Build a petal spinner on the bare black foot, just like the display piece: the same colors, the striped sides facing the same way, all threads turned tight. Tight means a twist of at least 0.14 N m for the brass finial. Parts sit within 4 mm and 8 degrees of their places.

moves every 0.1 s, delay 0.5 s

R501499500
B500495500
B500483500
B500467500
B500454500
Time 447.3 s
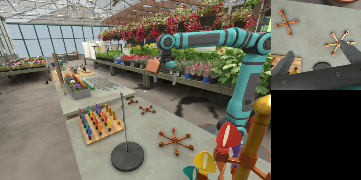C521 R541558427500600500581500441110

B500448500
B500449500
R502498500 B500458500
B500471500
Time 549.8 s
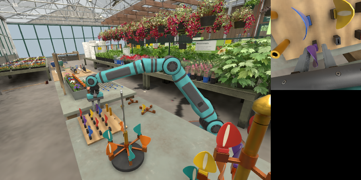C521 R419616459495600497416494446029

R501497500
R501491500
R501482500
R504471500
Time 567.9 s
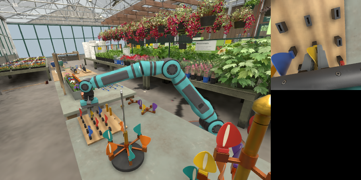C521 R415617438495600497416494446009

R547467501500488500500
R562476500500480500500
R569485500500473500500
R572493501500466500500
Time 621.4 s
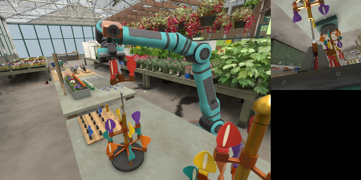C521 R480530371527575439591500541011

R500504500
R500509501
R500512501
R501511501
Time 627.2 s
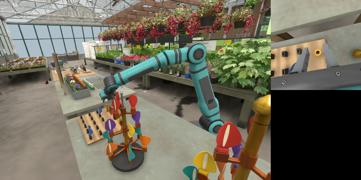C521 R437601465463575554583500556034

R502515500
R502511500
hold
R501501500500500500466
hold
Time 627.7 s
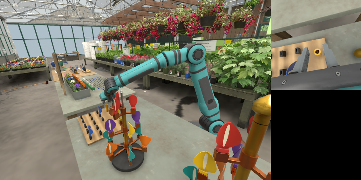C521 R437605465463575554583500556034

hold
hold
R501497500
R501490500
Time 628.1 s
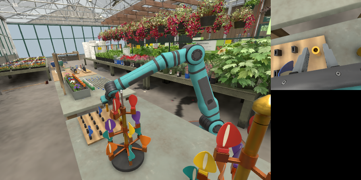C521 R438610465463575554583500556034

R502482499
R504471496
R506463490
R513456478500497500500
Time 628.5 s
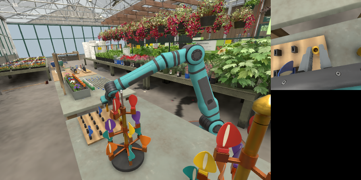C521 R438610465463575554583500556016

R519453465500494500500
R525453455500491500500
R526457450500488500500
R526459449500484500500
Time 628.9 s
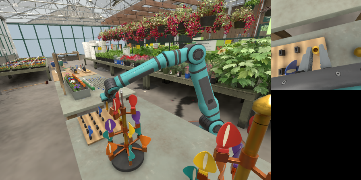C521 R438603464463575554583500556016

R526460448500482501500
R526460448500481501500
R526460447500480500500
R527460447500480500500
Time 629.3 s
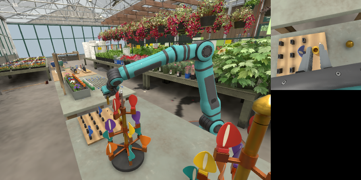C521 R446586451459576551578500563016

R527460447499480500500
R527460447499480500500
R527460447499479500500
R527460446500479500500
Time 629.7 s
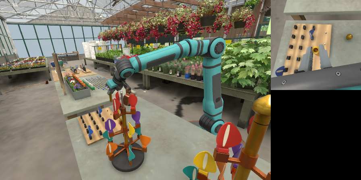C521 R456571432448575540561500579016

R528459446500480500500
R527460446500480500500
R528460446499481500500
R528460447499483500500
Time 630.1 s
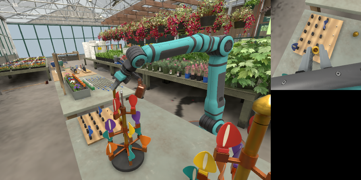C521 R467557412439575525538500592016

R528460447500486501500
R527461449500489501500
R526463452500493500500
R522469461499496500500
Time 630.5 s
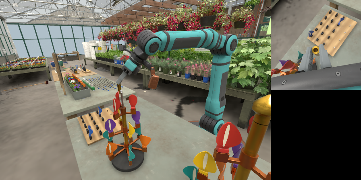C521 R478542392435576509513499599016

R516477472
R509487485
hold
hold
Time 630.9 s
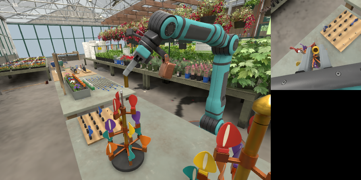C521 R489527372434575498496499600016

hold
hold
hold
R493502498
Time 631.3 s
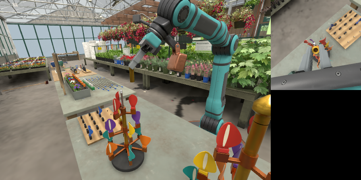C521 R495520363434575496493500600016

R486505496
R479508494
R478506494
R482505495
R486506496
R494508499
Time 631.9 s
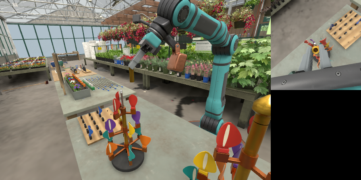C521 R494520362434575495493500600016

R498511500
R501513500
R502514500
R502520500
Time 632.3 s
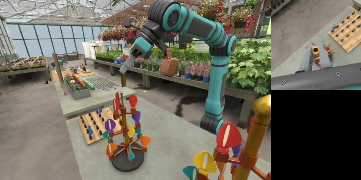C521 R485523360435576496493500600016

R501527501
R501532501
R501531500
R502525500
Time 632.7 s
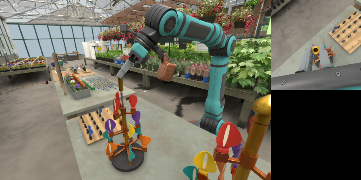C521 R483528359434575495493500600016

R502518500
R502509501
hold
hold
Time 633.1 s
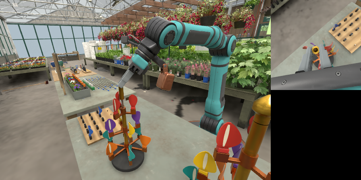C521 R483538359434575496493500600016

R501499500
hold
R501499500500500500513
hold
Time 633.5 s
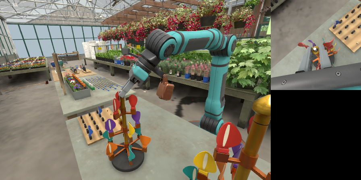C521 R483546359434575495493500600016

hold
hold
R506495501
R514488501
R521479501
